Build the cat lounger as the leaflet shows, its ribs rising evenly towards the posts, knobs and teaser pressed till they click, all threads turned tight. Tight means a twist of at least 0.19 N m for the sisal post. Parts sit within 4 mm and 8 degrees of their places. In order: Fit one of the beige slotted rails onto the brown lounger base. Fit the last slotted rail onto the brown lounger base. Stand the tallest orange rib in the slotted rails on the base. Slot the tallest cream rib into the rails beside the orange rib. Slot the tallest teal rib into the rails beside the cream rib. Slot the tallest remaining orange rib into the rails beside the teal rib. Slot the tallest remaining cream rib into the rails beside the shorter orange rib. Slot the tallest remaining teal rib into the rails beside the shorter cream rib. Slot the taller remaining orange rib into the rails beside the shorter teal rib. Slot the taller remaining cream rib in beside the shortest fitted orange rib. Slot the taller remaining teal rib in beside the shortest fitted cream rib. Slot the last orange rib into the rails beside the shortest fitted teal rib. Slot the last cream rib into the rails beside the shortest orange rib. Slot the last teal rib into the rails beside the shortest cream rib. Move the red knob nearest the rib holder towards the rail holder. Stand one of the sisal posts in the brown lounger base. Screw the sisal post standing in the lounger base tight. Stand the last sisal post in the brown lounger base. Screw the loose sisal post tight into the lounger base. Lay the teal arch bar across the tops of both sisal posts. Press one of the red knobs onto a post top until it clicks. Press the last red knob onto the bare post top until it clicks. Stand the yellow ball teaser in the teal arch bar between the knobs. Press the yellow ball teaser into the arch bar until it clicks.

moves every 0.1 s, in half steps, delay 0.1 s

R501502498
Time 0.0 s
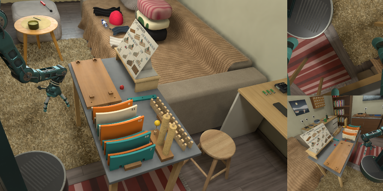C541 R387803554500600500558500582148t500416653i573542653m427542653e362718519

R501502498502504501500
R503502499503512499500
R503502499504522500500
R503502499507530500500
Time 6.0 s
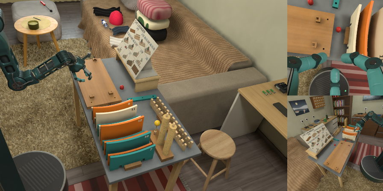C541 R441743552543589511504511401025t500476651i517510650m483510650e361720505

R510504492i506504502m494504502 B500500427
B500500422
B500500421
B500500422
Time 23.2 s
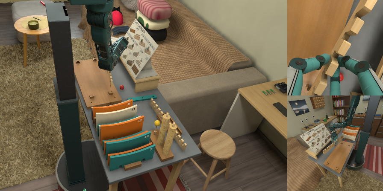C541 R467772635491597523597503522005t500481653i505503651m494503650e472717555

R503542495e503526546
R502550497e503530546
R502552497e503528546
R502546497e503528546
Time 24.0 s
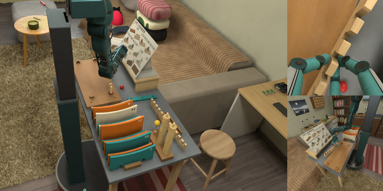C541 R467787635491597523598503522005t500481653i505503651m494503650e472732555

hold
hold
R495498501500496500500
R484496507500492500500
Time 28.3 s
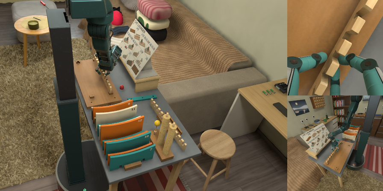C541 R455798643487597520592504540026t500473652i516509651m484509651e471727568

Rt500504500i502501501
R500484504
R498478503
R498464499
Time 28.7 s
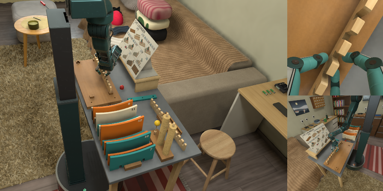C541 R455797643487597521592504540031t500476652i521512652m480512652e471727568

R501450498503500499500
R501446498502500501500
R503450499t500497500i502501500m498501500
R509462493500506500500
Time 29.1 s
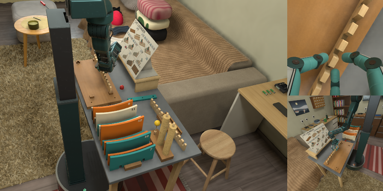C541 R454789643487597521592504540031t500476652i521512652m480512652e470728566

R517470487500512500500i502501500m498501500
R529470475500520500500
R539466465498528499500
R548462458498536499500
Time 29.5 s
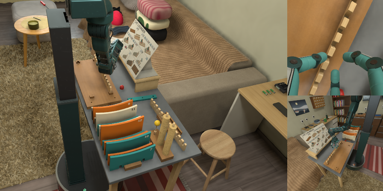C541 R459782640490597522595503530035t500473652i522513652m478513652e471730562

R550462455498538499500
R552466451498538499500
R552468451497538498500
R552470451497538498500
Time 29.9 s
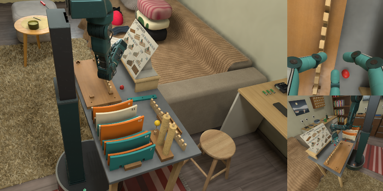C541 R469774631497597523600503503036t500473652i523513652m478513652e471733552

R553474450499538497500
R554478448499540497500
R554480448499540497500
R553482445498538496500
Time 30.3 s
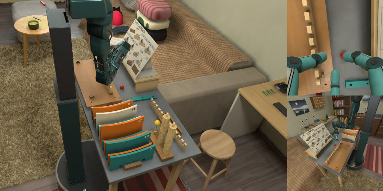C541 R479768622504598521597501476036t500473652i523513652m478513652e470735543

R554488444498538496500
R554492444499538497500
R554496444499538497500
R552500443499538497500
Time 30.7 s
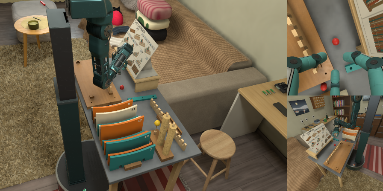C541 R489765611511598519587499450036t500473652i523513653m478513652e468735535

R553504441498538496500
R553506441498538496500
R554508444499540497500
R551512444501540498500
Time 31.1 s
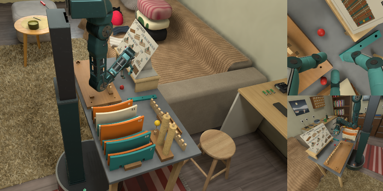C541 R499765600518597514570497429036t500473652i523513653m478513652e463736529

R551514444499538497500
R550516446499538497500
R551516449500538500500
R550516450500538500500
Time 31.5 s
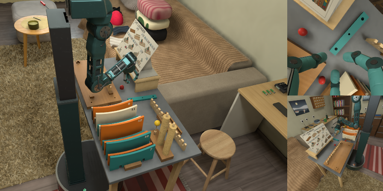C541 R509767590522597509548498412036t500473652i523513653m478513652e458735526

R549514452500538500500
R548514454500538500500
R550514455502538501500
R551516453501538503500
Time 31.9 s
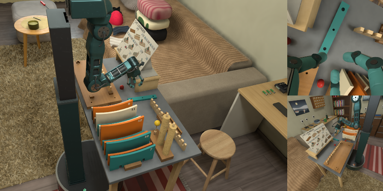C541 R518770581524597504522499402036t500473652i523513653m478513652e455735526

R551516453501538503500
R551514453499538502500
R550516450500540500500
R551516449500540500500
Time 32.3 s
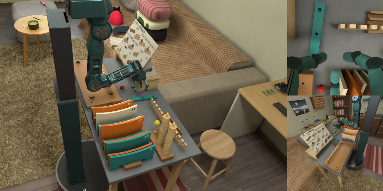C541 R528772573523597499495500400036t500473652i523513653m478513652e456735528

R552518447500538500500
R554518448499538502500
R555522446499538502500
R556522445500538500500
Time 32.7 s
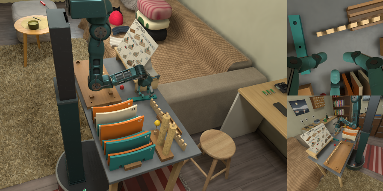C541 R538775563521597494467501406036t500473652i523513653m478513652e459735530

R555522442500538500500
R556522440500538500500
R559524439497538501500
R560526438497538501500
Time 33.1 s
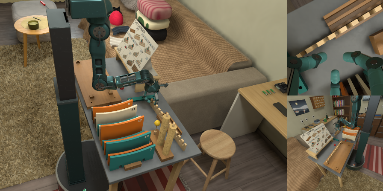C541 R549779552519598489443502418036t500473652i523513653m478513652e465736531

R560526438497538501500
R558528437498538499500
R558528437498538499500
R555530437498536499500
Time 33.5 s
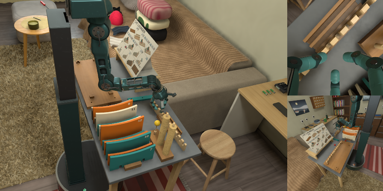C541 R561784539515597483423501437036t500473652i523513652m478513652e474735531

R551528444497530501500
R539524458497522501500
R526520471498514499500
R512514484498508499500
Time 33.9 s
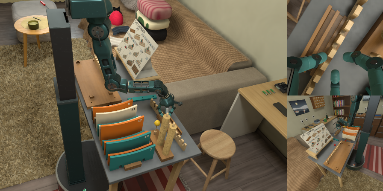C541 R570788530511597479412500453036t500473652i523513652m478513652e484733530

hold
R502504497500500500500
R502504497
hold
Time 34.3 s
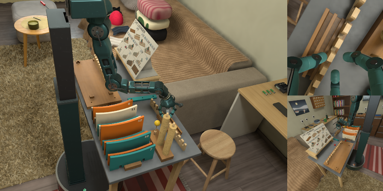C541 R571789528511597479410501455036t500473652i523513653m478513652e485733530

hold
hold
hold
R500506496
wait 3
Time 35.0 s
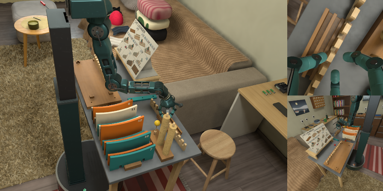C541 R571789528511597479411501455036t500473652i523513652m478513652e485733530

R502514497
R503524495499498502500
R505536496
R505544496
R502544497
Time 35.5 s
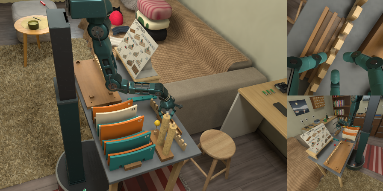C541 R571793528511597478411500455036t500473652i523513652m478513652e485733530

R502540497
R502534497
R502528497
R502518497
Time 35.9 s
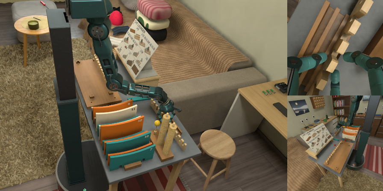C541 R571800528511597478411500455036t500473652i523513652m478513652e487733530

hold
hold
Rt500502500i498499500m501499501
Rt500504500i496497500m503498501
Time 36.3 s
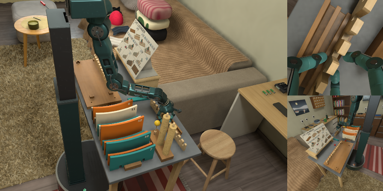C541 R571801528511597479411500455035t500473652i523513652m478513652e487733530

Rt500504500
Rt500504500i495497500m504498500
Rt500504500i495497500m504498500
Rt500504500i495497500m504498500
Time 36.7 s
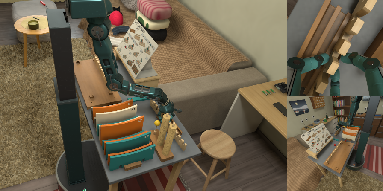C541 R571801528511597479411500455025t500478652i518510653m482510652e487733530

Rt500499500i495497500m504498500
Ri495497500m504498500
Ri495497500m504498500
Ri495497500m504498500
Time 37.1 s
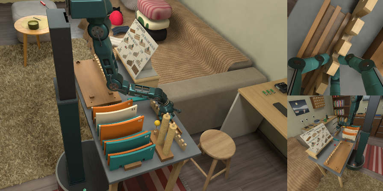C541 R571802528511597478411500455017t500478652i512507653m487508652e487733530

Ri495497499m504498500
Ri495497499m504498500
R502506497i499499499m504498500
Rm504497500
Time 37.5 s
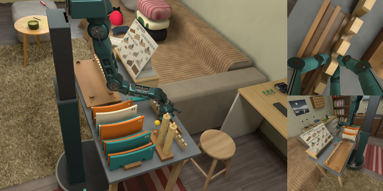C541 R571802528511597478411500455011t500477652i507504653m491505653e487733530

Ri499499500
Rt500508497i489494494m510494494
Rt500516493i479488486m519489486
Rt500521489i474485479m525486479
hold
